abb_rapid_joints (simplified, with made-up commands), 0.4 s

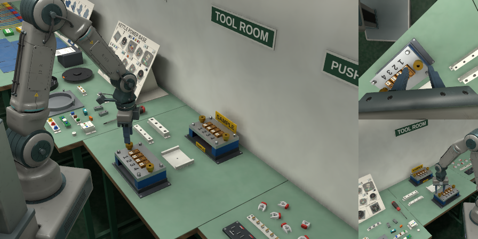R joints 26 14 -12 133 6 33 40, 342 -209 126, 1 0 -100, 99 14 1, 44. Torso joints 512. Base. Camera -789 -606 943, 83 15 -53, 18 -98 0
MoveAbsJ [25.7,14.0,-12.0,133.3,5.7,32.8,40.1], v10, fine, tool0;
g_MoveTo 44.2;
Set_torso [512.5];
Set_base [0.0,0.0,0.0];

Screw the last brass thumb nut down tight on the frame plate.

MoveAbsJ [24.4,8.3,-13.0,130.9,3.1,40.9,42.5], v150, fine, tool0;
